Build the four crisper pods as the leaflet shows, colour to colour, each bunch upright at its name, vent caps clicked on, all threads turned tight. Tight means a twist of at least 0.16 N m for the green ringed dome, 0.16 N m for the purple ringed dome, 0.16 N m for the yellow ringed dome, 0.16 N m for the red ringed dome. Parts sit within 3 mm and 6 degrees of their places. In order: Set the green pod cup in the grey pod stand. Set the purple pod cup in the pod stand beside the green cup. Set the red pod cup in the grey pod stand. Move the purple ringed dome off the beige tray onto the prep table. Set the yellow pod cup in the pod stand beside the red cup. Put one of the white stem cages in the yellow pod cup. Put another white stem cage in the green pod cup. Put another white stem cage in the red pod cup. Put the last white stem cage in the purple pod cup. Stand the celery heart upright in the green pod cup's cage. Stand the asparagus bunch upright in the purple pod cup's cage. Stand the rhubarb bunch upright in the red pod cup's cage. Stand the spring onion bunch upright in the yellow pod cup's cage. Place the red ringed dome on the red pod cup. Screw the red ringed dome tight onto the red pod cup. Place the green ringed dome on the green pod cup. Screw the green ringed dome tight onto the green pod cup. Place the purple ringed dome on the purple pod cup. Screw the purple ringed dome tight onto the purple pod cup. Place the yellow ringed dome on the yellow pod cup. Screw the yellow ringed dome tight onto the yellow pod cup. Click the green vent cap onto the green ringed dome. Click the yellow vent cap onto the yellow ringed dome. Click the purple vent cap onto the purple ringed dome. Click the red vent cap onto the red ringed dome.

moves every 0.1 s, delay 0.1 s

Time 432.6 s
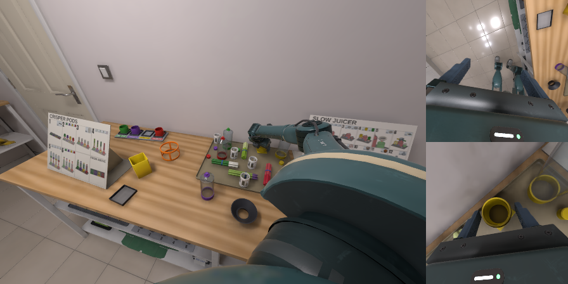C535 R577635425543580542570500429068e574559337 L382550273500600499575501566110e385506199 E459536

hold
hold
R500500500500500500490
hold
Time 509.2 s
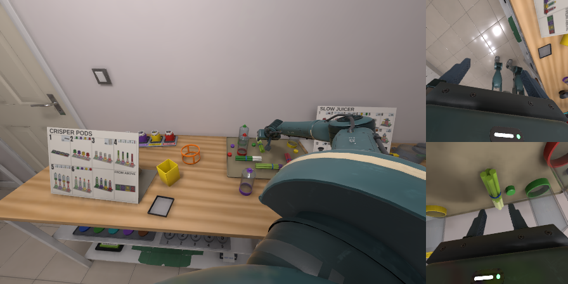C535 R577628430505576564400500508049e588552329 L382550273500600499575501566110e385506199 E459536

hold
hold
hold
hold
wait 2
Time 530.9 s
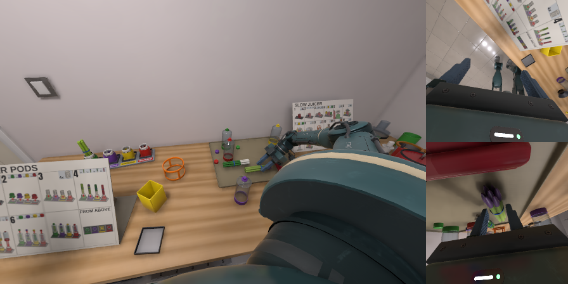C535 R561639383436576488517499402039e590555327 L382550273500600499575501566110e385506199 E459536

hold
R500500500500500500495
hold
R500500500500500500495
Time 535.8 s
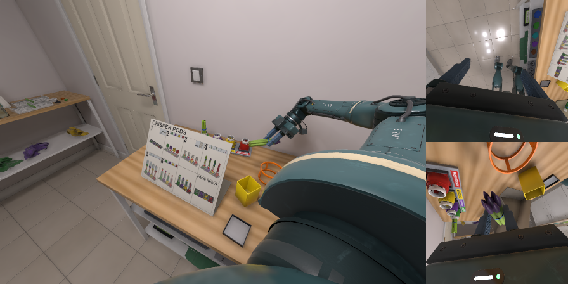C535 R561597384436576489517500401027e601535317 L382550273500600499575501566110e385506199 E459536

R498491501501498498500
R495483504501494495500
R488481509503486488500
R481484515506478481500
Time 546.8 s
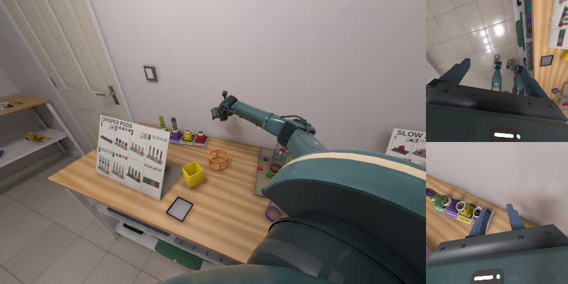C535 R506593443477564573595500530042e563560342 L382550273500600499575501566110e385506199 E459536

B491496497
B491496497
B490496496
B490496496
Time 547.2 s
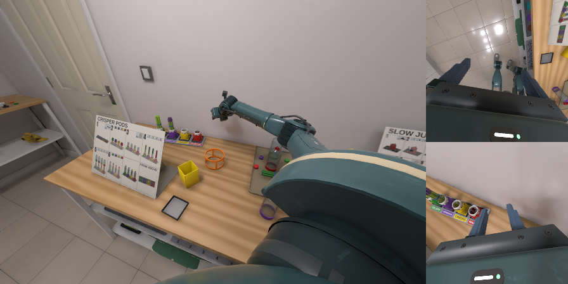C535 R506593443477564573595500530042e564560342 L382550273500600499575501566110e385506199 E459536

B490495497
B490495497
B490496496
B491496496
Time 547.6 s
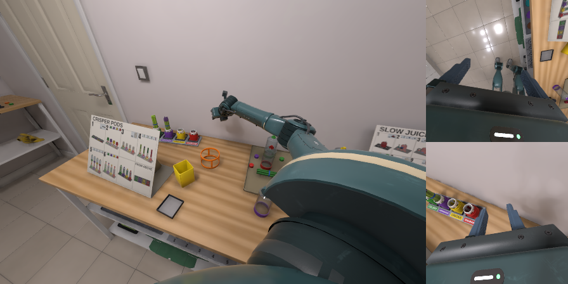C535 R506593443477565573595500530042e564560341 L382550273500600499575501566110e385506199 E459536

B491496497
B491496497
B491496497
R500500500 B492496497
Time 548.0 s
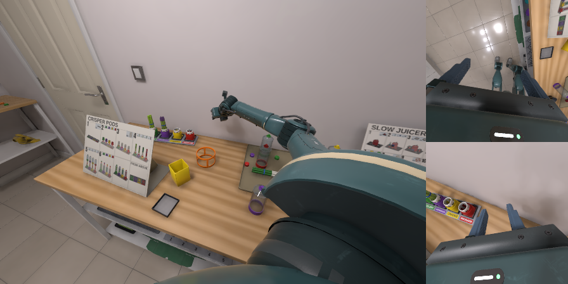C535 R506593443477565573595500530042e564560342 L382550273500600499575501566110e385506199 E459536

B493497498
B494497498
B494497498
B494498498
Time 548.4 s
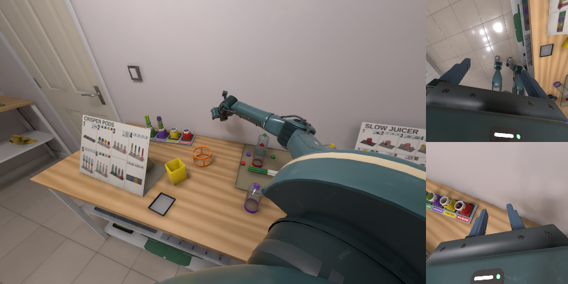C535 R506593443477564573595500530042e563560342 L382550273500600499575501566110e385506199 E459536

B495498498
B496498498
B497498499
hold
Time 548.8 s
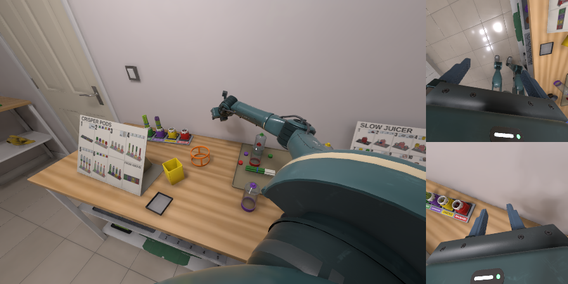C535 R506593443477564573595500530042e563560342 L382550273500600499575501566110e385506199 E459536

B499500500
hold
hold
hold
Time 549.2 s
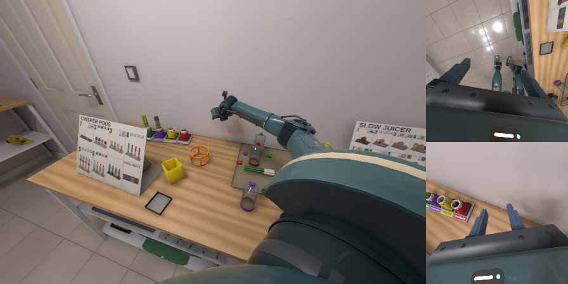C535 R506593443477564573595500530042e563560342 L382550273500600499575501566110e385506199 E459536

hold
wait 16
B498502500
B493507499
B488511498
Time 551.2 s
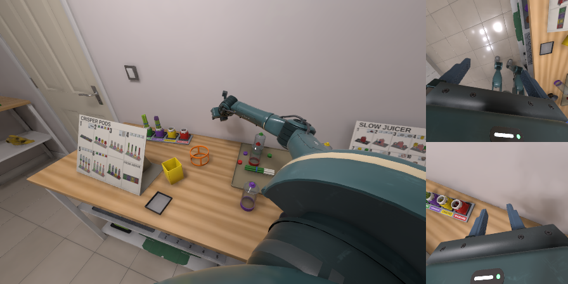C535 R506594443477565573595500530042e563560342 L382550273500600499575501566110e385506200 E459536

B489511499
B493504499
B493494497
B487486493
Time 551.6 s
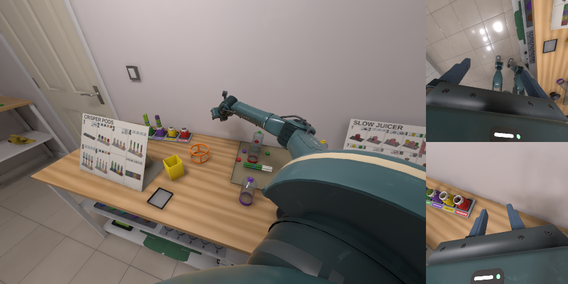C535 R507593443477565573595500530042e564560342 L382550273500600499575500566110e385506199 E459536

B482482491
B483484492
B490491496
hold
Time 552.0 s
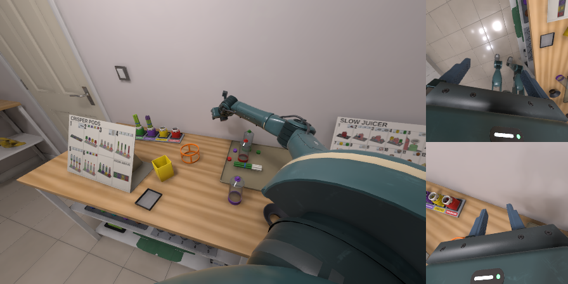C535 R506593443477564573595500530042e562560342 L382549273499600499575501566110e384506199 E459536

hold
hold
hold
hold
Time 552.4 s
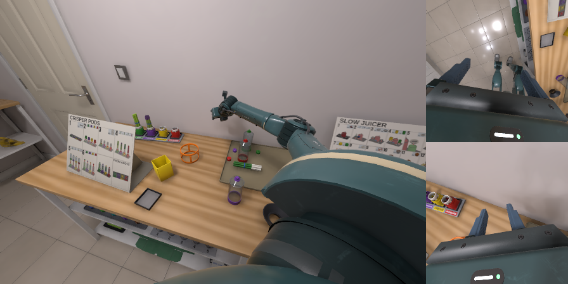C535 R506593443477565573595500530042e563560342 L382550273500600499575501566110e384506199 E459536

hold
R505494496498501499500
R513489491495503499500
R528490480490506498500
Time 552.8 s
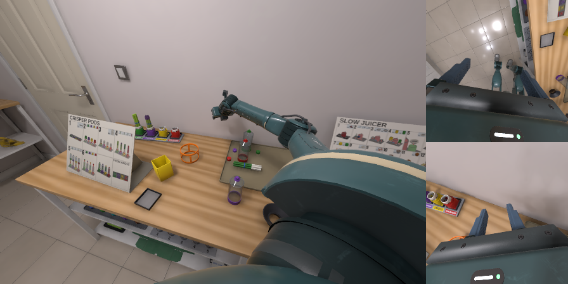C535 R510590440480568570596500527042e565558342 L382550273500600499575501566110e385506199 E459536

R542496469485509496506
R550502464482510496500
R552506462480511497500
R552509461480511497500
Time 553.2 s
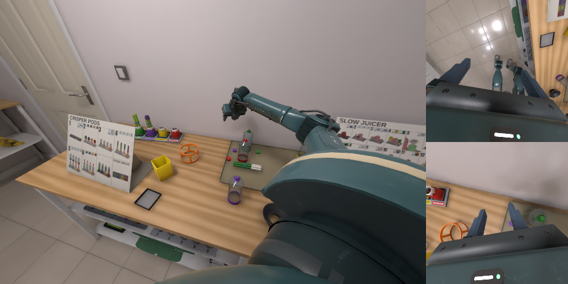C535 R531591425493585552599501512048e578553337 L382550273500600499575501566110e385506199 E459536

R551511460480511498500
R551512460479511499500
R550512460479511499500
R550512460480511500500
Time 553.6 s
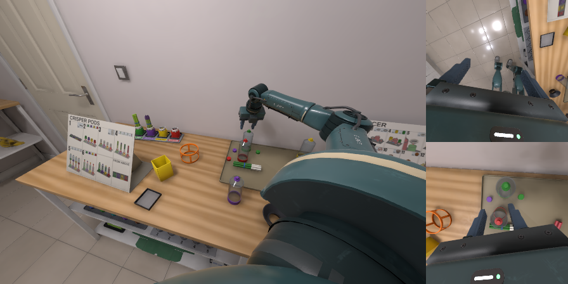C535 R552596408501597525600500496048e589547330 L382550273500600499575501566110e385506199 E459536

R550512459480511501500
R550512459480511502500
R548514460480511503500
R546516462481511503500
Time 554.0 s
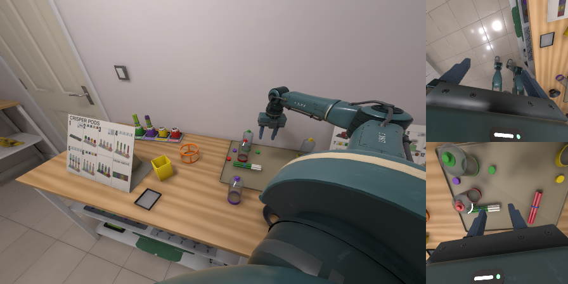C535 R573602390499600496598501480048e597540322 L382550273500600499575501566110e385506199 E459536

R545519463481511504500
R543523464482510505500
R541528465484509505500
R535536470486508504500
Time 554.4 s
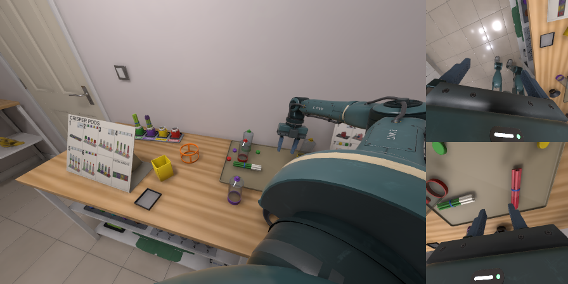C535 R589611377490596475594501467048e600537319 L382550273500600499575501566110e385506199 E459536

R528541476488507503500
R517540485493504502500
R509532493497502501500
R503519498
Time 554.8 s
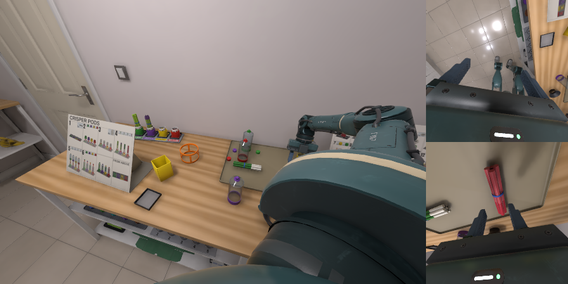C535 R598627369484592464592500460048e597543322 L382550273500600499575501566110e385506199 E459536

R501509500
hold
hold
hold
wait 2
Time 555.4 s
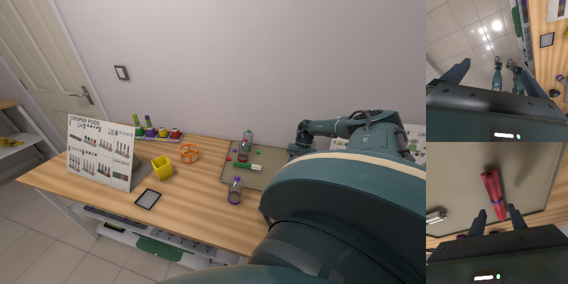C535 R598630370485592464592500460048e596544323 L382550273500600499575501566110e385506199 E459536

hold
R499500500
hold
R499500500
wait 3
R501509497500500500495
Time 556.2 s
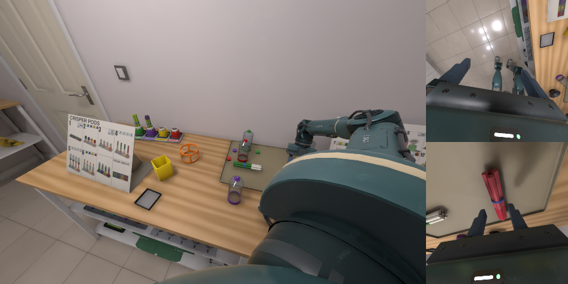C535 R598630370485592464592500460048e596544323 L382550273500600499575501566110e385506199 E459536

R501518494
R501523495500499500494
R501522498
R500514500500500500500
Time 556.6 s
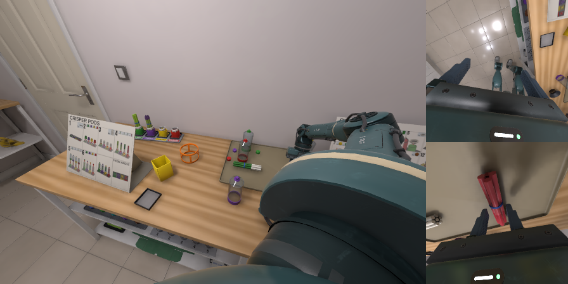C535 R598637368485592464592500461038e594548325 L382550273500600499575501566110e385506199 E459536

hold
R500500500
R500500500500500500495
hold
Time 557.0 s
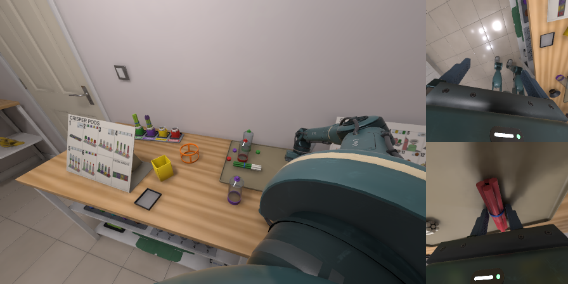C535 R598639368485592464592500461034e594549325 L382550273500600499575501566110e385506199 E459536

R500500500500500500495
hold
R500499500500500500495
hold
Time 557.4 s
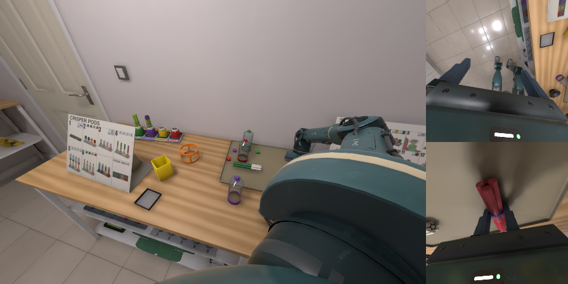C535 R598639368485592464592500461028e594549325 L382550273500600499575501566110e385506199 E459536

R500498500500500500495
R500492500500500500504
R500483500
R500468500
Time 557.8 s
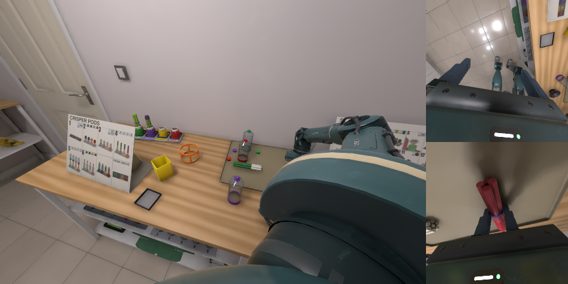C535 R598637368485592464592500461027e595547324 L382550273500600499575501566110e385506199 E459536

R500455500
R500447501e513477486
R499445500e512480484
R500447500e509482486
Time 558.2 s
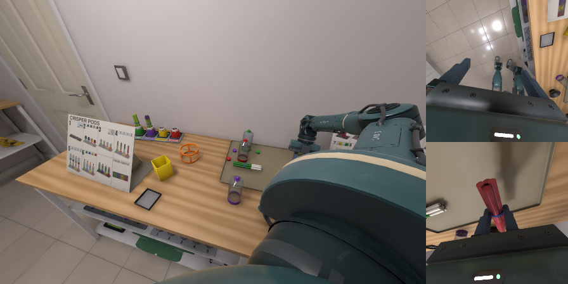C535 R598617368485592465592500461027e601536318 L382550273500600499575501566110e385506199 E459536

R500451500e507488489
R500463500e504491492
R500476500e502495496
R500489500
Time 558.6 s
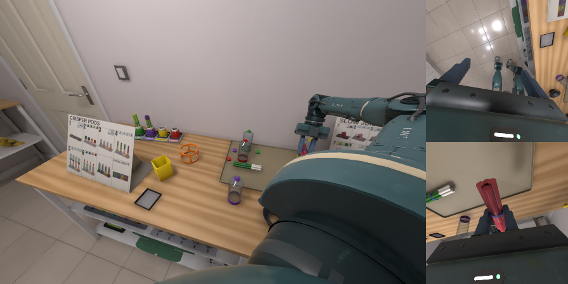C535 R598599368485592464592500461027e603532314 L382550273500600499575501566110e385506199 E459536

hold
hold
hold
hold
B501501500
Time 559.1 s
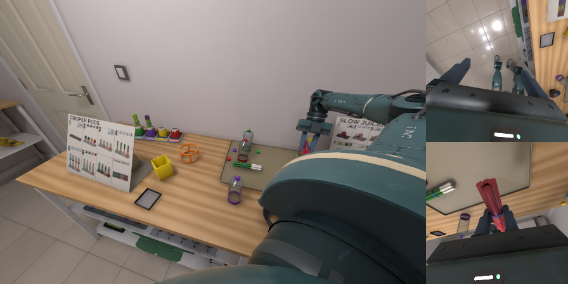C535 R598597368485592464592500461027e603532314 L382550273500600499575501566110e385506199 E459536

B506505498
B514513495
B522520493
B525523492
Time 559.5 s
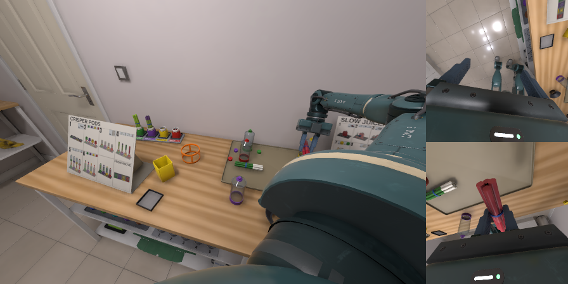C535 R598597368485592464592500461027e602532314 L382549273500600499575501566110e384506199 E459536

B521520493
B512511496
B505504498
B505504498
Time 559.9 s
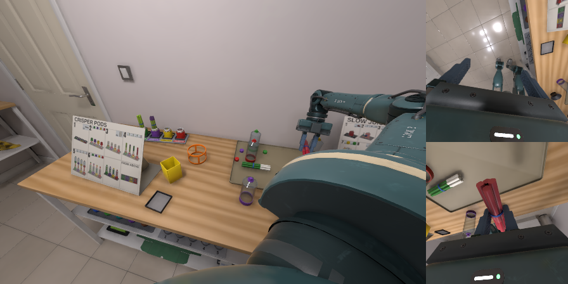C535 R598597368485592464592500461027e602532314 L382549273500600499575501566110e385506199 E459536

B512508496
B521514494
B528519492
B534524490
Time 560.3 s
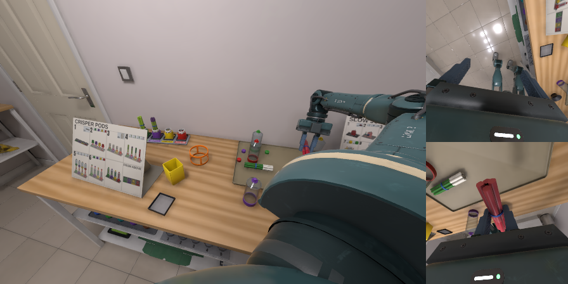C535 R598597368485592464592500461027e604532314 L382550273500600499575501566110e387506198 E459536

B539527488
B544530487
B548532486
B551534485
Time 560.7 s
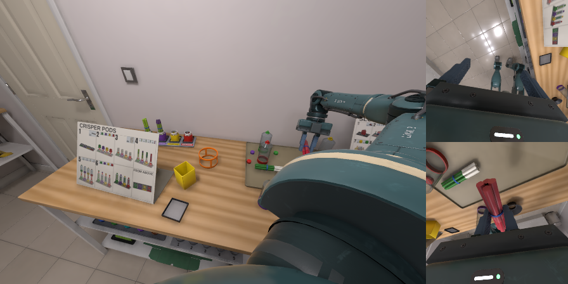C535 R598597368485592464592500461027e605532314 L382550273500600499575501566110e388506198 E459536

B553536485
B554537485
B554537484
B553536484
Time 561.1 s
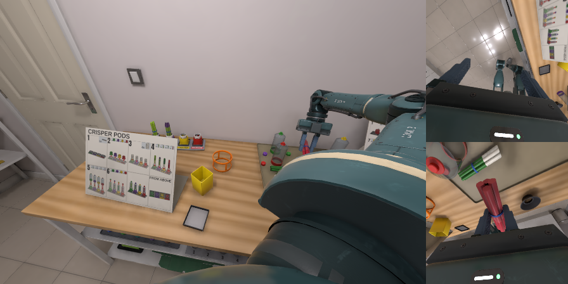C535 R598597368485592464592500461027e603532314 L382550273500600499575501566110e385506199 E459536

R500500500 B551535485
B549533486
B545531486
B541528487
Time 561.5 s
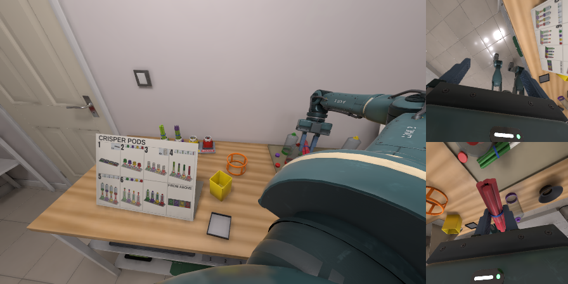C535 R598597368485592464592500461027e603532314 L382550273500600499575501566110e385506199 E459536

B536524489
B530520491
B524517493
B518513495
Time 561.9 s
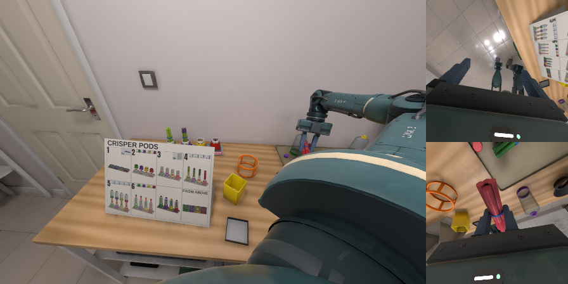C535 R598597368485592464592500461027e604532314 L382550273500600499575501566110e386506199 E459536

B511507497
hold
hold
hold
